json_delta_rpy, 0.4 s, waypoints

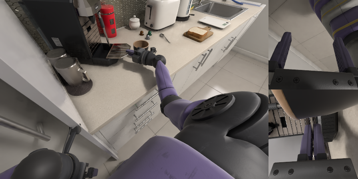R 501 -351 61, 97 24 -9, -8 -6 -100, 2. L 199 68 -17, 0 0 -100, -67 -74 0, 68. Camera 99 -50 380, 47 -40 -79, -65 -76 0

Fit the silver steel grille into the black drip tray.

{"right": {"position": {"x": 16.7, "y": 11.9, "z": -5.0}, "rotation": {"roll": -0.4, "pitch": 0.1, "yaw": 0.0}, "grip": 0.00}, "left": {"position": {"x": -0.1, "y": 0.6, "z": 0.3}, "rotation": {"roll": -0.1, "pitch": 0.0, "yaw": 0.5}}}
